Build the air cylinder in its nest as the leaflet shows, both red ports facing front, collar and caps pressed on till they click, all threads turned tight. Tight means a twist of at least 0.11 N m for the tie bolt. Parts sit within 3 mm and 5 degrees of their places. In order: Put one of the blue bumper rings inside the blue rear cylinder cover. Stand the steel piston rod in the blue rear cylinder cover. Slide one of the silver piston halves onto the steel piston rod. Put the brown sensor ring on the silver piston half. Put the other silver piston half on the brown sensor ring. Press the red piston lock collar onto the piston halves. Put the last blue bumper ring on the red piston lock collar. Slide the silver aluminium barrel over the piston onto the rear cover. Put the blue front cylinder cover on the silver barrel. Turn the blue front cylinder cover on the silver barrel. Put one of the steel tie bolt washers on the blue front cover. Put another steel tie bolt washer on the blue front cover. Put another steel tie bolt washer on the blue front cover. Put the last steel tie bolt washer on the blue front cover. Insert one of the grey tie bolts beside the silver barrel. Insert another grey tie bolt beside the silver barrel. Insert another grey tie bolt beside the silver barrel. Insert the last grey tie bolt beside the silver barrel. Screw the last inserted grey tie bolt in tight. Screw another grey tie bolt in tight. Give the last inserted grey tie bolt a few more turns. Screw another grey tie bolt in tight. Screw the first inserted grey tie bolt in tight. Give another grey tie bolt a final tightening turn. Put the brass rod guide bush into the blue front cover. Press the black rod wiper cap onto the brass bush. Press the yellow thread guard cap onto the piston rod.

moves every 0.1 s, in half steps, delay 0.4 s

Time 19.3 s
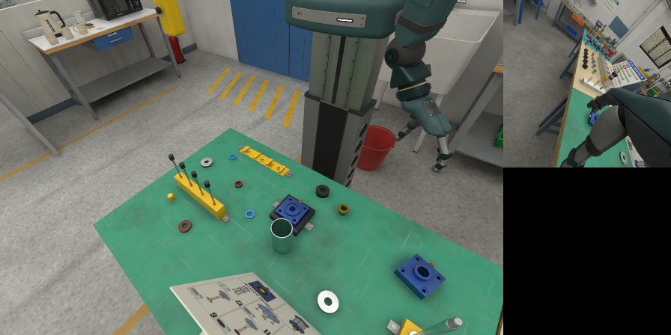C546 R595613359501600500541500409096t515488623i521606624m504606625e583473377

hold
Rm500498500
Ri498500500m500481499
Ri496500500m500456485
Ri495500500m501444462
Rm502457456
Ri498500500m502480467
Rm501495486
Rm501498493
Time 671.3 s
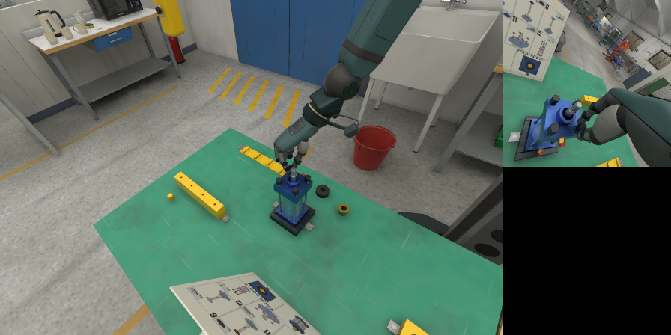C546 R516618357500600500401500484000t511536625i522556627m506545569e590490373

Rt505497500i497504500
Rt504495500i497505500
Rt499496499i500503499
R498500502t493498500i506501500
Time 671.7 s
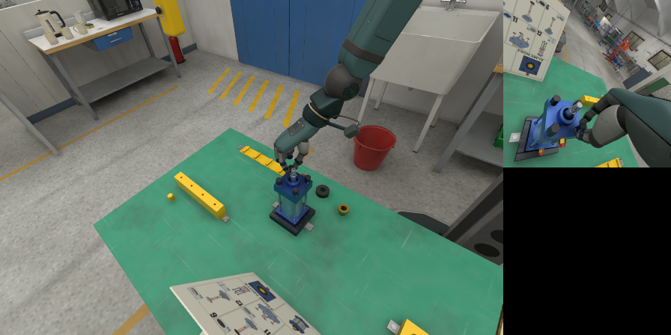C546 R516618357500600500401500484001t513535624i518557626m506545569e590490373

Rt488503500i510498500
R500500502t488506500i512495500
Rt493508499i507493499
Rt502510499i500490498
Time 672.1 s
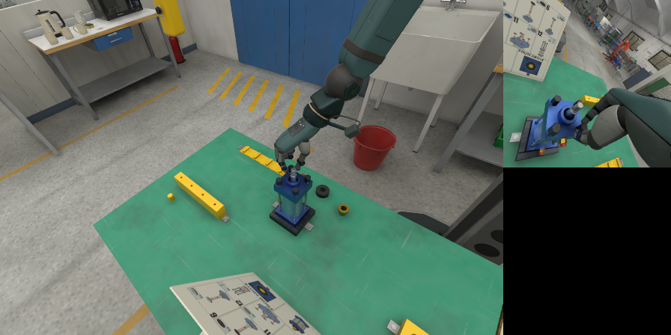C546 R517618357500600500401500484008t517531624i516562626m506545569e590490373

Rt510514498i494486496
Rt513515498i493484495
Rt514509498i495489496
Rt513509498
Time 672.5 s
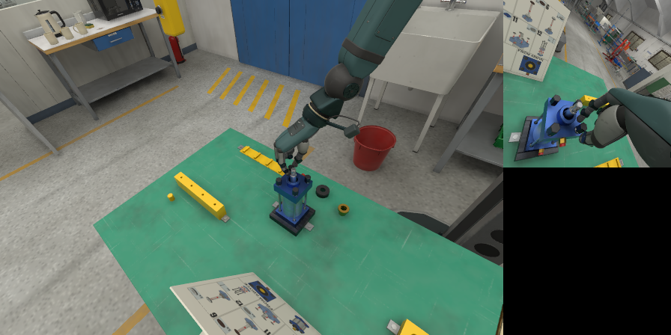C546 R516618357500600500401500484003t505534624i527559626m506545569e590490373

Rt513511497i495488495
Rt512513496i494487494
R502500498t512514494i495486493
Rt512516493i496485493
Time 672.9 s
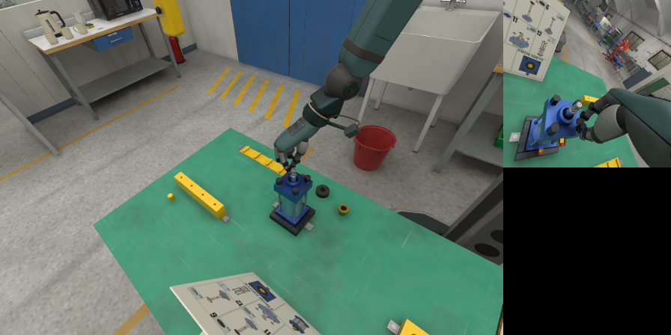C546 R516618357500600500401500484000t507539625i525553626m506545569e590490373

hold
hold
hold
Rt503499500i499502500
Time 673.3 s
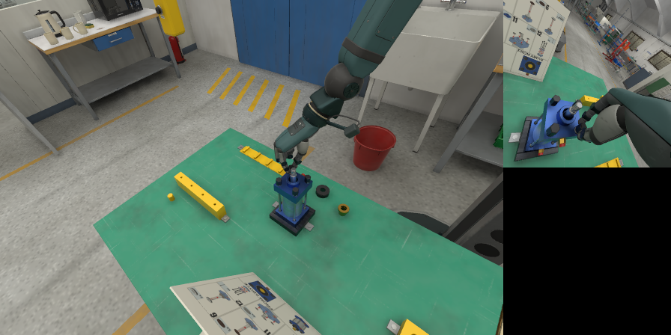C546 R516618357500600500401500484000t511536625i520557627m506545569e590490373

Rt502496500i498505500
Rt501495500
R500500502t496497500i503503500
Rt490501500i509499500
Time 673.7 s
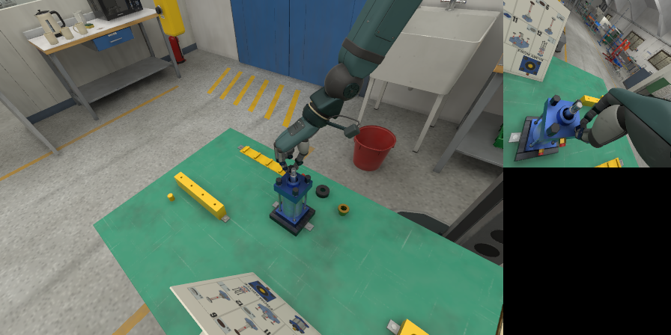C546 R516618357500600500401500484002t515535625i517558626m506545569e590490373

Rt487505500i512496500
Rt490507499i510494499
Rt498509499i503492499
Rt507512498i496487497
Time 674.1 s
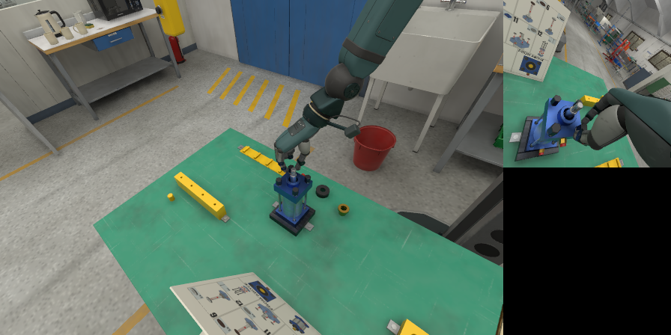C546 R517618357500600500401500484007t517531625i515562626m506545569e590490373

Rt512515497i492484495
Rt514509499i494489496
Rt513509498
Rt513510497
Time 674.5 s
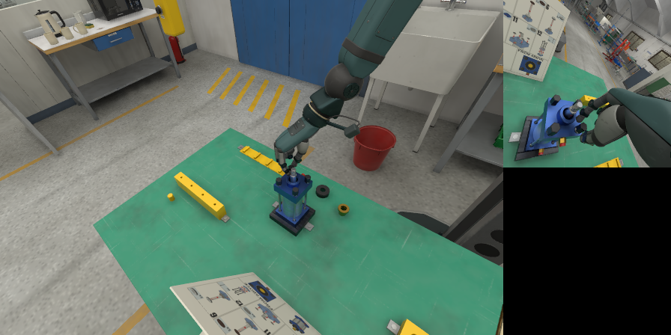C546 R517618357500600500401500484000t504536624i528557626m506545569e590490373

Rt513512496i496488495
Rt512514495i496486494
Rt512515494i496485493
Rt511516494i497484493
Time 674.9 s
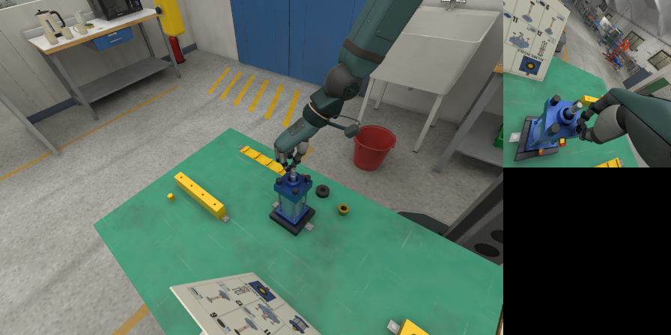C546 R516618357500600500401500484000t508537625i524554626m506545569e590490373

Rt510517493i497484493
R502500498
R502500500t505499500i497501500
Rt504497500i498504500
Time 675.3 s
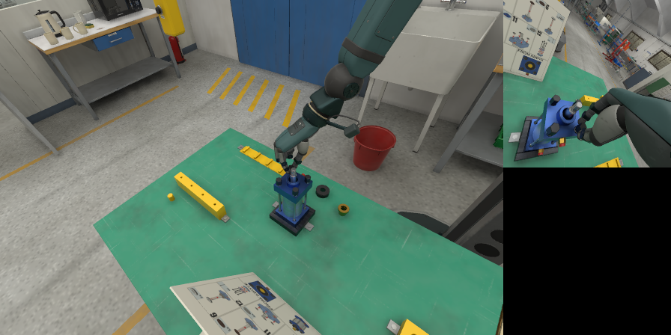C546 R516618357500600500401500484000t511536625i522556626m506545569e590490373

Rt503495500i499505500
Rt498497499i501503499
Rt492499500i507501500
Rt487503500i511497500
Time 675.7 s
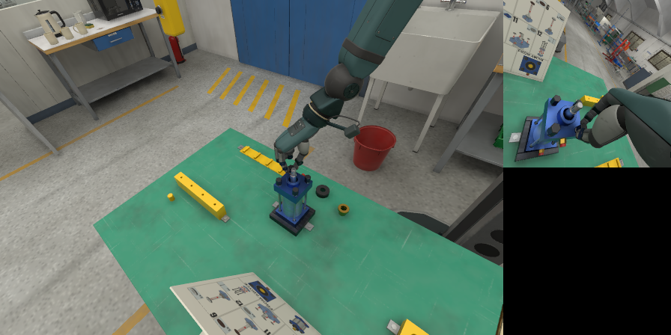C546 R516618357500600500401500484002t515534625i516558626m506545569e590490373

Rt488506500i512494500
Rt494508499i506493499
Rt504511499i498489498
Rt511514498i493485496
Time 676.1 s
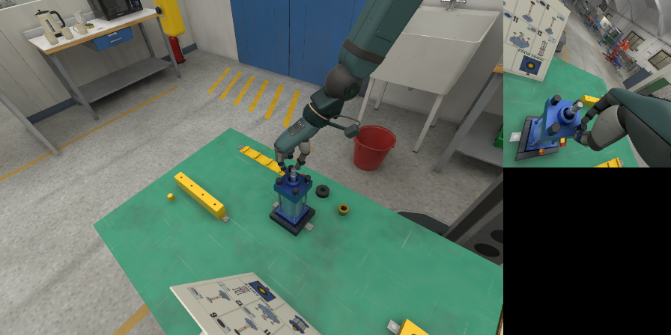C546 R517618357500600500401500484008t515530624i518562626m506545569e590490373

Rt513514497i493484495
Rt514509498i495489496
Ri495489495
Rt514510497
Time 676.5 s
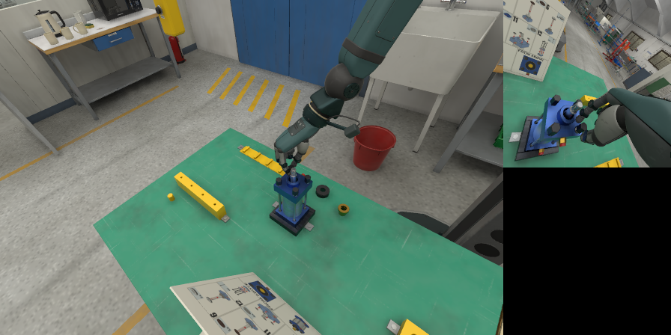C546 R517618357500600500401500484000t505538624i528555626m506545569e590490373

Rt513513496i495487494
Rt512514494i496486493
R500500500t511516494i496485493
Rt511517493
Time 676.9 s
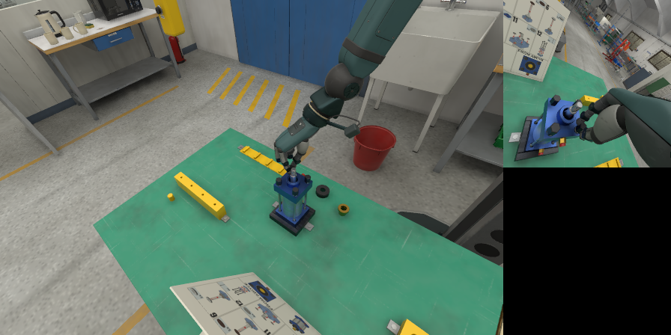C546 R517618357500600500401500484000t508538625i525554626m506545569e590490373

hold
hold
Rt503498500i499502500
Rt501495500i499505500
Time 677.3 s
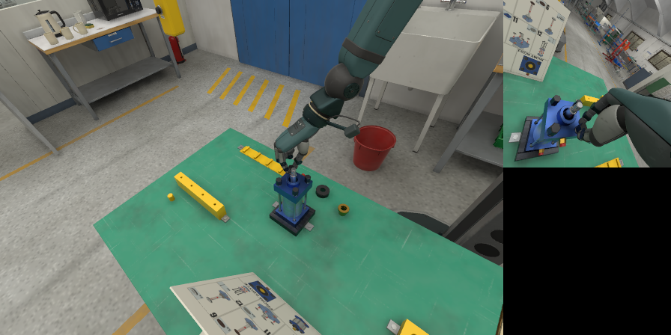C546 R516618357500600500401500484000t511535625i520557626m506545569e590490373

Rt499496500i500505500
Rt494498500i505502500
R500500502t489502500i510499500
Rt487505500i512495500
